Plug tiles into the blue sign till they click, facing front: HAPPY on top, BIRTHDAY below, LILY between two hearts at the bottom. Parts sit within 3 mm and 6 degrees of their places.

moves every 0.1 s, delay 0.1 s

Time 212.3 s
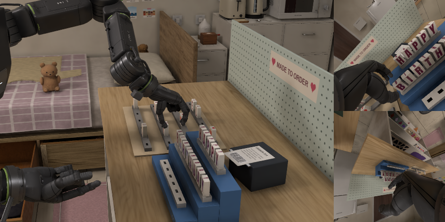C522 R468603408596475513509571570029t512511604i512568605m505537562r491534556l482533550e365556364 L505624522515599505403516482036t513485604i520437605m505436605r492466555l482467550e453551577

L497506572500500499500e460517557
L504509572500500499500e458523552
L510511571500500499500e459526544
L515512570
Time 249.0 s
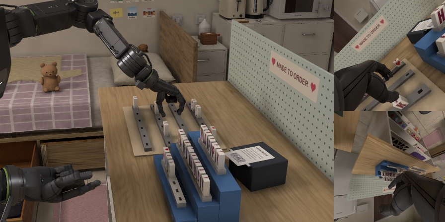C522 R468603409596475513509571570029t512511604i512568605m505537562r491534556l482533550e365556364 L506633561512599501403513481036t512485605i520436605m505436605r492466555l482467550e430562607

L534500559501500497500e492501505
L534501558501500497500e498500501
L534501557501500497500e504500497
L532503554501500497500
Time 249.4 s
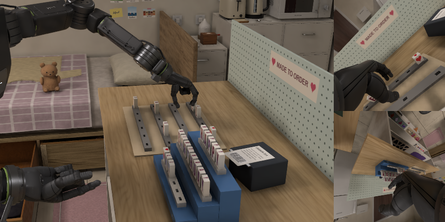C522 R468603409596475513509571570029t512511604i512568605m505537562r491534556l482533550e365556364 L517634582515599502403515482036t512485605i520436605m505436605r492466555l482467550e426564609

L529505549501500497500
Re501501500 L524509540501500497500e511510492
L517513529
L510513518
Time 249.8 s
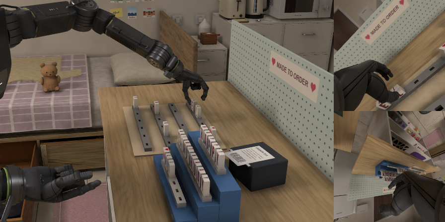C522 R468603409596475513509571570029t512511604i512568605m505537562r491534556l482533550e364556364 L527636598518598503403518482036t512485605i520436605m505436605r492466555l482467550e429565607

L505508508
hold
L500500500500500499500
hold
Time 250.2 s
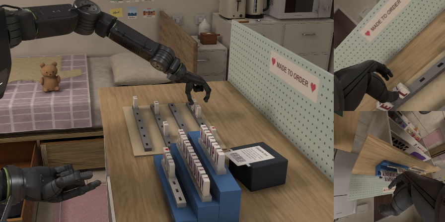C522 R468603409596475513509571570029t512511604i512568605m505537562r491534556l482533550e364556364 L529639601518598503403519482036t512485605i520436605m505436605r492466555l482467550e431567606

hold
L499506499t500497499i499503500m500502500
L499513499t500495499i499505500m500504500
L499517499t500495500m500504500
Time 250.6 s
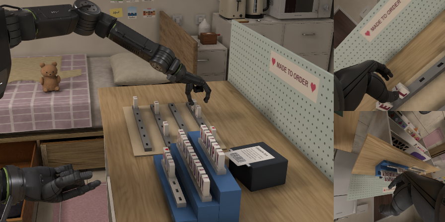C522 R468603409596475513509571570029t512511604i512568605m505537562r491534556l482533550e364556364 L529640601519598503403519482033t512483604i520438605m505437605r492466555l482467550e432568606

L499517499i500504500m500504500
L499514500t500497500i500504500m500504500
L498509500t500496500i500504500m500504500
L499504500t500496500i500504500m500504500
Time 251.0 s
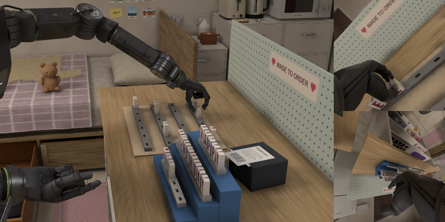C522 R468603409596475513509571570029t512511604i512568605m505537562r491534556l482533550e364556364 L529646601519598503403519482024t512479604i520443605m505442605r492466555l482467550e433571604

Lt500496500i500504500m500504500
Lt500496500i500504500m500504500
Lt500496500i500504500m500504500
Lt500496500i500505500m500504500
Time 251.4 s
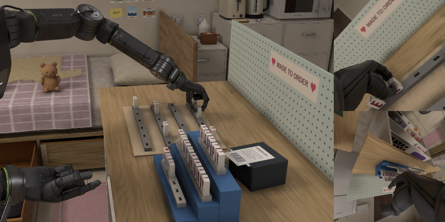C522 R468603409596475513509571570029t512511604i512568605m505537562r491534556l482533550e364556364 L529647601519598503403519482014t513474604i520448605m505447605r492466555l482467550e433571604

Lt500501500i500505500m500504500
Lt500501500i500499500m500505500
Lm500503500
Lt501492498i500503499m500500499
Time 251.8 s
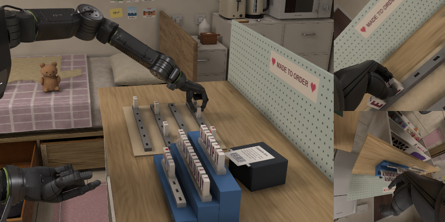C522 R468603409596475513509571570029t512511604i512568605m505537562r491534556l482533550e364556364 L529646601519598503403519482013t512476605i520450606m505451605r492466555l482467550e433571604

Lt501487496i499506498m500501498r500500498l501500498
L499500499t501484496i499508498m500504498
Lt501487496m500505498r500500497
Lm500506498l501500498
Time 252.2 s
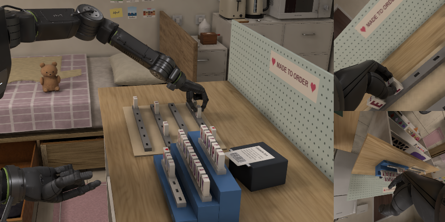C522 R468603409596475513509571570029t512511604i512568605m505537562r491534556l482533550e364556364 L529647601519598503403519482010t512472604i520450605m505450605r492466554l482467548e433571604

Lr500500498
Lr500500498l500500498
hold
Lr500500498l500500498
L499495499
L499486499r500500498l500499498
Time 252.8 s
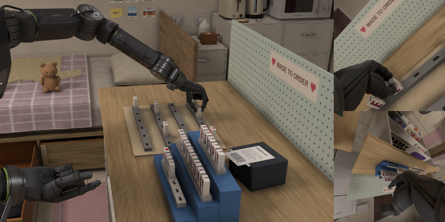C522 R468603409596475513509571570029t512511604i512568605m505537562r491534556l482533550e365556364 L529647601519598503403519482010t512473604i520451606m506450605r492466551l482467546e433571604

L498475498
L496465496
L491462490t502488497r500499499l500499499e489482510
L486465480
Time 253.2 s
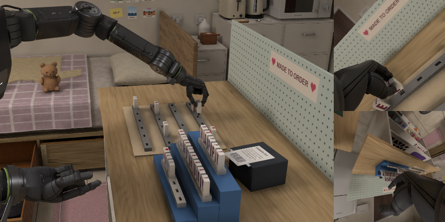C522 R468603409596475513509571570029t512511604i512568605m505537562r491534556l482533550e364556364 L529640600519598503403519482010t512473604i520451606m506450605r492466549l482466544e431568606

L479475467500500501500
L473487456t502488496r499499499
L468495448500500502500
L466500443499500502500
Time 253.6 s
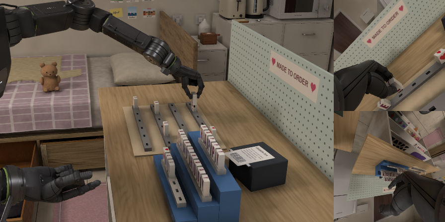C522 R468603409596475513509571570029t512511604i512568605m505537562r491534556l482533550e365556364 L523631591518598504403519482010t512473605i520451606m506450605r492465548l482465543e426564609

Re500501500 L464502442e502500499
L464502441499500502500e507499496
L464502441e511499493
L464503441e516501489
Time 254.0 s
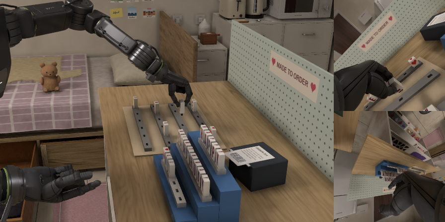C522 R468603409596475513509571570029t512511604i512568605m505537562r491534556l482533550e365556364 L512631571517599503403517482010t513473604i520451606m506450605r491465548l482465543e426565610

L464503441499500502500e520501487
L465503441e525502481
L468502440499500502500e531502475
L473502438500500502500e536502467
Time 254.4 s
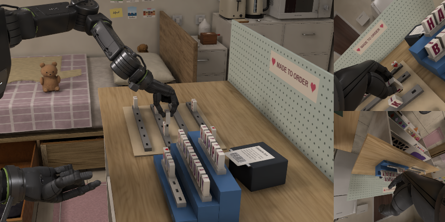C522 R468603409596475513509571570029t512511604i512568605m505537562r491534556l482533550e365556364 L500631551515599503403516482010t513473604i520451606m506450605r491465548l482465543e432565606

L480501435500500502500e541503458
Re502500500 L487501433499500502500e544493447
L495501433499500502500e545481436
L502500433e541474429
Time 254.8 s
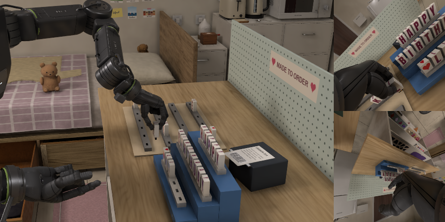C522 R468603409596475513509571570029t512511604i512568605m505537562r491534556l482533550e365556364 L493632529513599503403514481010t513473604i520451606m506450605r491465548l482465543e445565592

L506499434500500502500e534469423
L508499434e526472420
L510498435e518480424
L511499437499500501500e511489432
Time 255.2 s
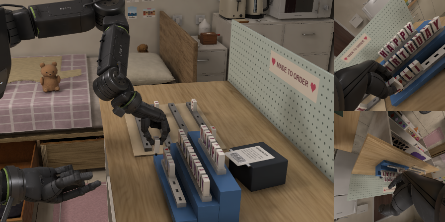C522 R468603408596475513509571570029t512511604i512568605m505537562r491534556l482533550e365556364 L495633506511599502402511481010t513473604i520451606m506450605r491465548l482465543e458556567

L515501444499501501500e507502442
L519504456e504510455
L521507471e502512469
L521508486
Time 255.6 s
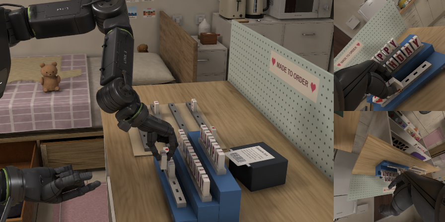C522 R468603408596475513509571570029t512511604i512568605m505537562r491534556l482533550e365556364 L500633486510599503402510481010t513473604i520451606m506450605r491465548l482465543e461554546

L517506496
hold
hold
hold
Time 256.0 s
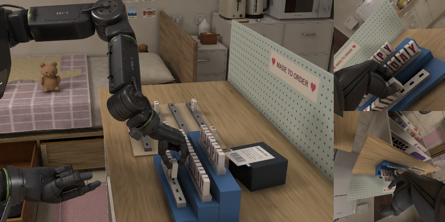C522 R468603408596475513509571570029t512511604i512568605m505537562r491534556l482533550e365556364 L506636482510600502402510482010t513473604i520451606m506450605r491465548l482465543e462557541

hold
Lt503488496r500499499
hold
hold
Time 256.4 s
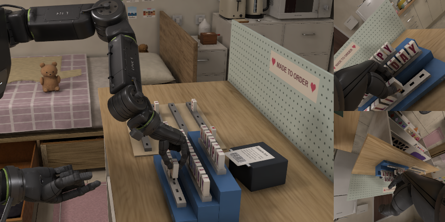C522 R468603408596475513509571570029t512511604i512568605m505537562r491534556l482533550e365556364 L506636482510599502402510482010t513473604i520451606m506450605r491464547l482465543e462557542

L499499503
hold
hold
hold
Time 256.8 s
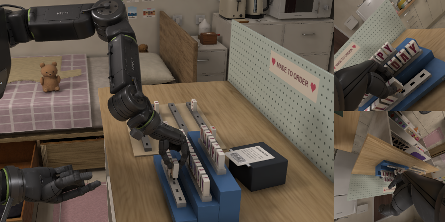C522 R468603408596475513509571570029t512511604i512568605m505537562r491534556l482533550e365556364 L506636482510599502402510482010t514473604i520451606m506451605r491464547l482465543e462557542

hold
L499502501500501497500
L498504501500502494500
L498506501500502494500
L498506501
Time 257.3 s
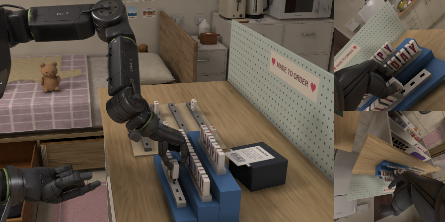C522 R468603408596475513509571570029t512511604i512568605m505537562r491534556l482533550e365556364 L506637482514599502402514483010t514473604i520451606m506451605r491464547l482465543e462558542

L499505501
L499505502
L499504502
L499504501t501488497
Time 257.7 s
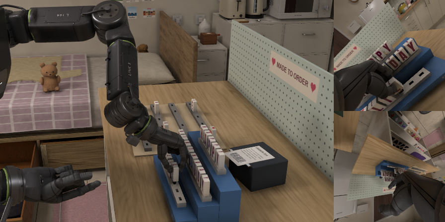C522 R468603408596475513509571570029t512511604i512568605m505537562r491534556l482533550e365556364 L506639482516599502403516484010t514473604i520451606m506451605r491464547l482465543e462559542

L499503501
L499503501
hold
hold
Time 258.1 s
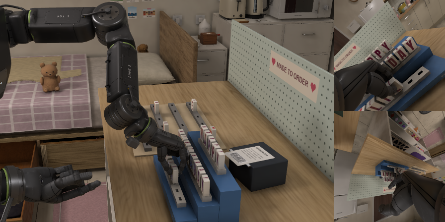C522 R468603408596475513509571570029t512511604i512568605m505537562r491534556l482533550e365556364 L506640482516599502403516484010t513473605i520451606m506451605r491464547l482465543e462560541

hold
hold
L499503501t502476490i497513495m499510495r500500501l500500501
L499507501t505461476i496521489m498518489
L499511501t508454466i495526485m498522485
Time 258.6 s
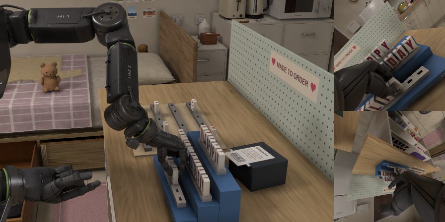C522 R468603408596475513509571570029t512511604i512568605m505537562r491534556l482533550e365556364 L506641482516599502403516484009t513472605i519451605m506451605r491464547l482465543e462561541

L500513501i495527484m498522485
L500516502t508455466m498523485r500500499l500500499
L500519502i495527485
Lt508455466m498523486
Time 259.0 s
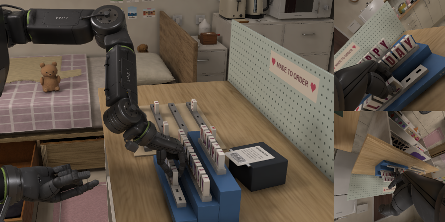C522 R467602408596475513509571570029t512511604i512568605m505537562r491534556l482533550e365556364 L506642482517599501403517484007t513471604i520451605m505451604r491464548l481465543e462563541

L501516502
L501510502e500510503
L502503502e501507505
L502499502
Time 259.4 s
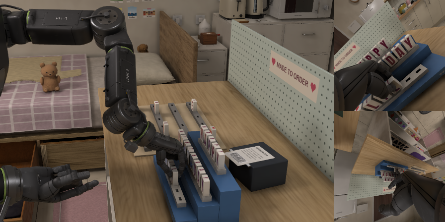C522 R467603408596475513509571570029t512511604i512568605m505537562r491534556l482533550e365556364 L506642482517599502403517484007t513470603i520451605m506451604r492464547l481465543e462564541

L501497502
L501496502
hold
hold
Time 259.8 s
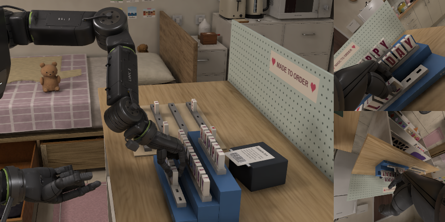C522 R468603408596475513509571570029t512511604i512568605m505537562r491534556l482533550e365556364 L506642482515599502403516484007t513471604i520451605m506451604r492464547l481465543e462564543

L500499501t505461476i496520490m498517490
Lt501485495i499507497m499506497
Lt500501500i500499500m500499500
L500500501t500501500
Lt500501499i499498500m500498500
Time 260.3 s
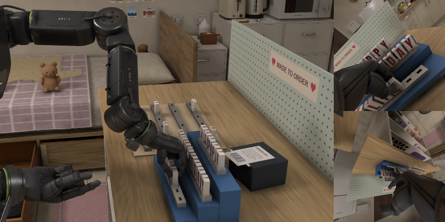C522 R468603408596475513509571570029t512511604i512568605m505537562r491534556l482533550e365556364 L506642482516599502403516484011t513474605i520450605m506450605r492464547l481465543e462564543

Lt500501499i499498500m500498500
Lt500504499i500494500m500494500r500501501l500500501
Lt500506500i500493500m500493500r500501504
Lr500501503l501502504
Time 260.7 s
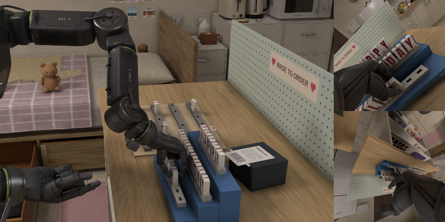C522 R468603408596475513509571570029t512511604i512568605m505537562r491534556l482533550e365556364 L506642482516599502403516484018t513477604i520446605m506446605r492465548l481465543e462564543

Lt499502501r500501506l501501503
L499494501t499504501i500495500m499492501l501501505
L497484501t500504500i500494500m499490501
L494477507t500504500m499489501r500500502l500501503
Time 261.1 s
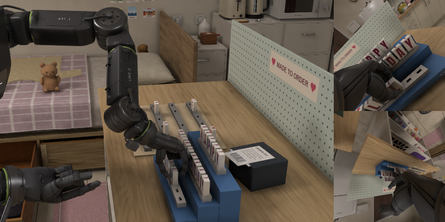C522 R468603408596475513509571570029t512511604i512568605m505537562r491534556l482533550e365556364 L506641482516599502403516484028t513482605i520440605m505442605r492466554l482467548e462564543

L491475516m500490500l500500501
L488480531m500495500r500500501l500500501e497479531
L486487546m501502500
L485493558
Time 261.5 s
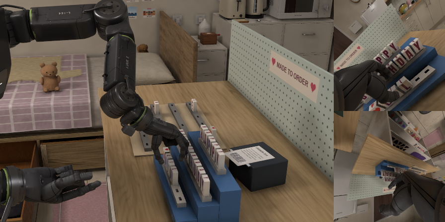C522 R468603408596475513509571570029t512511604i512568605m505537562r491534556l482533550e365556364 L503634488516599502403516484038t513485604i520436605m505432605r492466555l482467550e462559549

L485497565m500504500e488491556
L486499568501500500500e483490559
L487500568e479492558
L488500568e474495558
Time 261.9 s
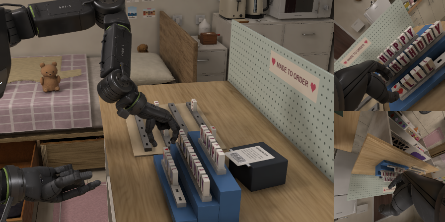C522 R468603408596475513509571570029t512511604i512568605m505537562r491534556l482533550e365556364 L498632510517599502403517484036t513485604i520436605m505436605r492466555l482467550e458554567

L488500567500499500500
L489500567e461509564
L490500567e452523566
L491500568e443531565
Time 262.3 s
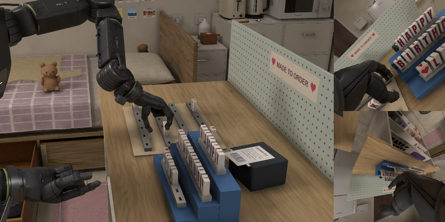C522 R468603408596475513509571570029t512511604i512568605m505537562r491534556l482533550e365556364 L495632533517599502403517484036t513485604i520436605m505436605r492466555l482467550e447554588

L491501569e438529558
L490501569501499499500e436524550
L489500569e433517540
L487500568
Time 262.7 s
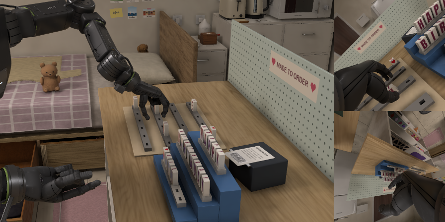C522 R468603409596475513509571570029t512511604i512568605m505537562r491534556l482533550e365556364 L492633556517599502403517483036t513485604i520436605m505436605r492466555l482467550e427563609

L486500567
L483501566
L481501565
L478500564501499499500
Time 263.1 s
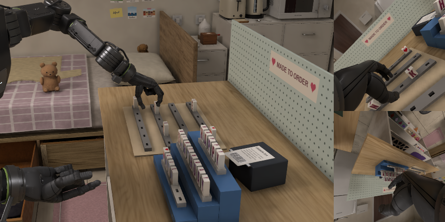C522 R468603409596475513509571570029t512511604i512568605m505537562r491534556l482533550e365556364 L487633579517598503403517483036t513485604i520436605m505436605r492466555l482467550e404567619

L475500563
L474501562e445507501
L474502562e450503499
L477504559500500499500
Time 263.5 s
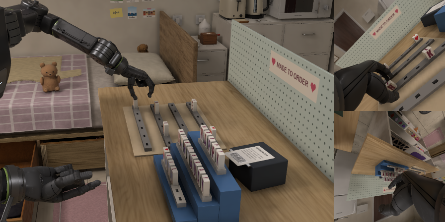C522 R468603409596475513509571570029t512511604i512568605m505537562r491534556l482533550e365556364 L479633600518598503403518483036t513485604i520436605m505436605r492466555l482467550e384569621

L482506555
L487510546
L492514534
L495513521
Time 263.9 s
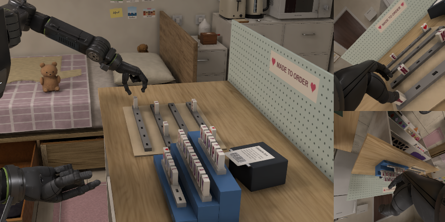C522 R468603409596475513509571570029t512511604i512568605m505537562r491534556l482533550e365556364 L473636618518598503403519483036t513485604i520436605m505436605r492466555l482467550e374568620

L497508510
hold
hold
L499500500
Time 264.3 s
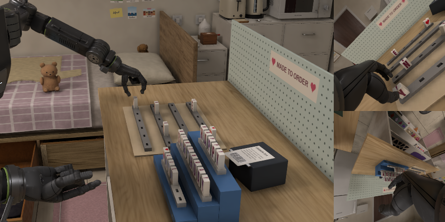C522 R468603409596475513509571570029t512511604i512568605m505537562r491534556l482533550e365556364 L472639622518598503403519483036t513485604i520436605m505436605r492466555l482467550e374568620

L499500500500499500500
hold
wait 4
L499499499
L500499498
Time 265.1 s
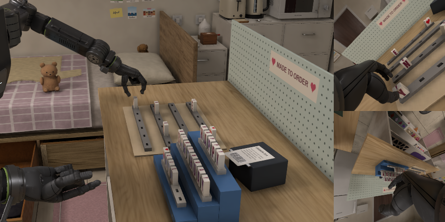C522 R468603409596475513509571570029t512511604i512568605m505537562r491534556l482533550e365556364 L472639622518598503403519482036t513485604i520436605m505436605r492466555l482467550e374568620

hold
hold
hold
hold
L499506500t500495500i500505500m500505500
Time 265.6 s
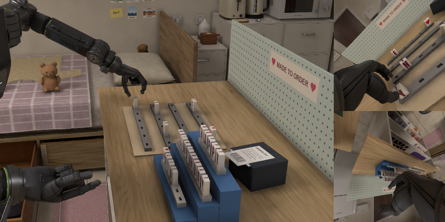C522 R468603409596475513509571570029t512511604i512568605m505537562r491534556l482533550e365556364 L472639622518598503403519482036t513485604i520436605m505436605r492466555l482467550e374568620

L498512500
L498516500i500505500m500505500
L499516500t500496500i500506500m500505500
L500513500t500496500i500505500m500505500
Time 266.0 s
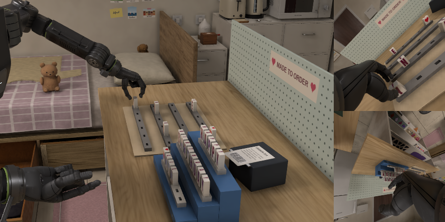C522 R468603409596475513509571570029t512511604i512568605m505537562r491534556l482533550e365556364 L472643622518598503403519482026t513481605i520442605m505441605r492466555l482467550e375569620

L499510500t500496500i500506500m500505500
Lt500495500i500506500m500505500
Lt500496500i500506500m500505500
Lt500496500i500506500m500505500
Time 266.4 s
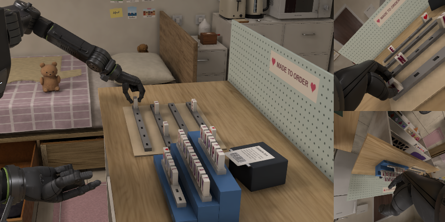C522 R468603409596475513509571570029t512511604i512568605m505537562r491534556l482533550e365556364 L472646622518598503403519482015t513476605i520449606m505447606r492466555l482467550e376571621

Lt500495500i500506500m500506500
Lt500499499i500502499m500502499
Lt500494498i499503498m500502498
Lt501489496i499505497m500503497r500500498l500500498
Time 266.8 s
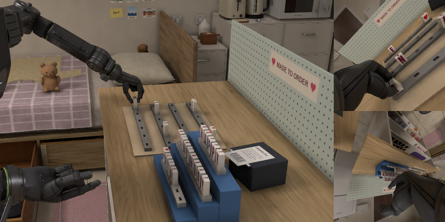C522 R468603409596475513509571570029t512511604i512568605m505537562r491534556l482533550e365556364 L472646622518598503403519482011t513476605i520452606m505451606r492466555l482467550e376571621

Lt501486496i499506498m500505498l501500498
L500494500r500500497
L500485499l501499498
L500473497r500500498
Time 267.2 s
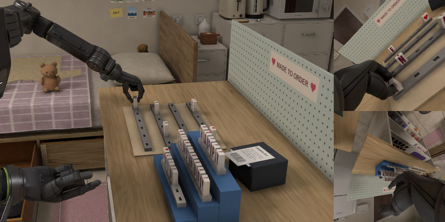C522 R468603409596475513509571570029t512511604i512568605m505537562r491534556l482533550e365556364 L472646622518598503403519482010t513474604i520452606m505451605r492466553l482467548e376571621

L500463493r500500498l500500498
L502461484e489493499
L505466472r500500498l500500498e494500499
L508477457
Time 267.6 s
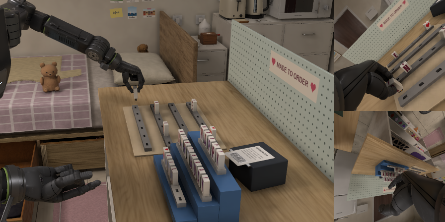C522 R468603409596475513509571570029t512511604i512568605m505537562r491534556l482533550e365556364 L472634619518598503403519482010t513474604i520452606m505451605r492466551l482467546e373567620

L511488444
L513497435500500501500t502488497r500499498l500499498
L513500431
L513501430
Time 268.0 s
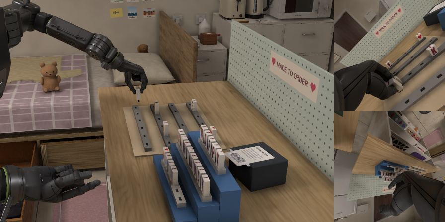C522 R468603409596475513509571570029t512511604i512568605m505537562r491534556l482533550e365556364 L476630600518598504403518482010t513474604i520452606m505451605r492466549l482466544e377569621

L513501429499501501500
L513502429r500499499
L513502429
L513502430499500501500e575494479
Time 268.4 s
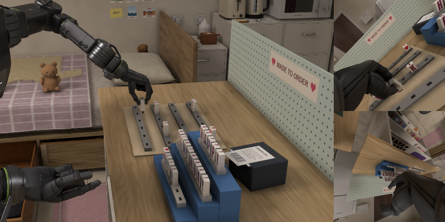C522 R468603409596475513509571570029t512511604i512568605m505537562r491534556l482533550e365556364 L482631575516599503403517482010t513474605i520452606m505451605r492465548l482465543e396568620

L513501430e576493471
L513501430500500501500
L512501430
L512501430500500501500
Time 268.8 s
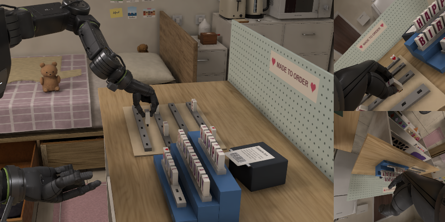C522 R468603409596475513509571570029t512511604i512568605m505537562r491534556l482533550e365556364 L487632551515599503403516482010t513474605i520452606m505451605r492464547l482465543e422566612

L512501429499500501500e562498445
Re501501500 L511500428e558490437
L510500428499501501500e553479429
L510499429e546472422
